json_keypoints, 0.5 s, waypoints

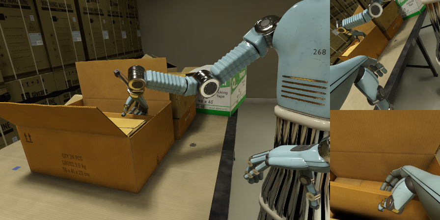R 575 -479 211, 66 -25 -71, -67 -62 -40, 37, tips 15 65 125, 25 118 127, 6 119 127, -11 120 123, -28 122 107. L 389 170 172, -1 7 -100, -12 99 7, 108, tips 16 -23 126, 25 -155 127, 7 -155 127, -11 -156 122, -28 -156 103. Camera 800 447 536, -39 -86 -32, -90 43 -8
{"right": {"points": [495.5, -449.3, 295.7, 593.6, -461.3, 222.0, 555.7, -496.7, 199.0], "thumb": [15.3, 65.1, 124.6], "index": [25.2, 118.1, 127.2], "middle": [6.4, 118.6, 127.4], "ring": [-11.0, 119.7, 122.6], "little": [-27.5, 122.2, 106.7]}, "left": {"points": [389.8, 162.0, 291.6, 381.0, 233.8, 176.5, 396.4, 107.1, 167.4], "thumb": [16.1, -22.9, 126.4], "index": [24.9, -155.2, 127.3], "middle": [6.5, -155.1, 127.3], "ring": [-11.4, -155.8, 122.5], "little": [-27.9, -155.7, 103.1]}}

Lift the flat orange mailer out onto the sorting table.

{"right": {"points": [506.9, -441.9, 300.3, 607.1, -449.3, 227.2, 564.2, -489.2, 200.7], "thumb": [16.2, 56.9, 127.5], "index": [25.2, 121.2, 127.3], "middle": [6.4, 121.6, 127.5], "ring": [-11.0, 121.3, 122.6], "little": [-27.5, 124.2, 106.1]}, "left": {"points": [389.5, 162.0, 291.4, 380.6, 233.9, 176.3, 396.2, 107.2, 167.1]}}
